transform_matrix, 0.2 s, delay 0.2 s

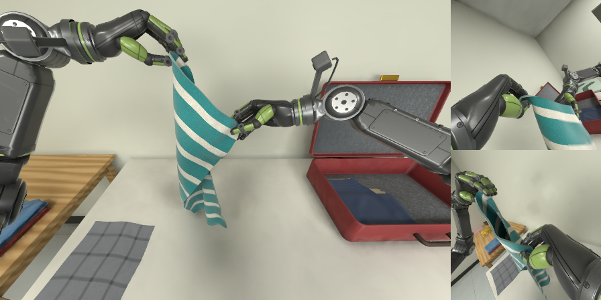R 451 -21 455, -34 81 -48, 90 42 7, 0, tips 18 44 122, 26 55 125, 4 54 124, -13 50 122, -28 53 109. L 485 99 596, 23 -76 -61, -24 56 -79, 0, tips 16 -49 120, 18 -60 126, 4 -54 124, -13 -51 122, -28 -52 109. Base. Head 0 35. Camera 111 0 641, 81 0 -58, 0 -100 0
right matrix: -0.261 0.904 -0.340 0.451 0.413 0.423 0.807 -0.021 0.873 0.070 -0.483 0.455; gripper: 0.000; thumb: 0.018 0.044 0.122; index: 0.026 0.055 0.125; middle: 0.004 0.054 0.124; ring: -0.013 0.050 0.122; little: -0.028 0.053 0.109
left matrix: -0.942 -0.242 0.233 0.485 -0.331 0.558 -0.761 0.099 0.054 -0.794 -0.605 0.596; gripper: 0.000; thumb: 0.016 -0.049 0.120; index: 0.018 -0.060 0.126; middle: 0.004 -0.054 0.124; ring: -0.013 -0.051 0.122; little: -0.028 -0.052 0.109
base: 0.000 0.000 0.000
head: 0.001 0.619

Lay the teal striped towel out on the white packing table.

right matrix: -0.342 0.912 -0.225 0.463 0.476 0.375 0.795 -0.041 0.810 0.165 -0.563 0.471; thumb: 0.019 0.072 0.106; index: 0.019 0.038 0.118; middle: 0.005 0.046 0.120; ring: -0.013 0.051 0.122
left matrix: -0.884 -0.344 0.315 0.494 -0.459 0.521 -0.719 0.102 0.084 -0.781 -0.619 0.593; thumb: 0.020 -0.072 0.107; index: 0.020 -0.036 0.117; middle: 0.004 -0.048 0.121
head: 0.003 0.620
